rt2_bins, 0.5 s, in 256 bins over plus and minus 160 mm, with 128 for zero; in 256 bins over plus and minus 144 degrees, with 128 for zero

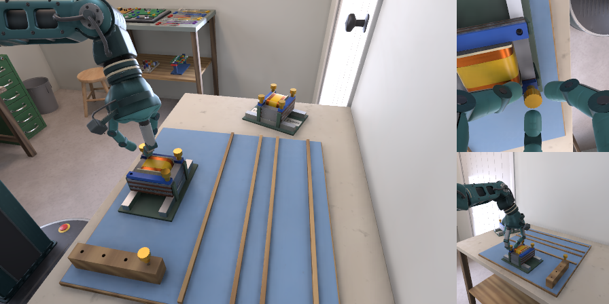R 535 101 105, -12 9 -99, -78 61 14, 27, tips 0 -21 152, 19 11 152, -19 11 153. Base. Camera 839 -286 455, -21 74 -64, 97 25 -3

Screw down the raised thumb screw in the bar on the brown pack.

0 129 129 127 128 128 158 255 128 136 125 119 123 124 138 122 123 128 128 128
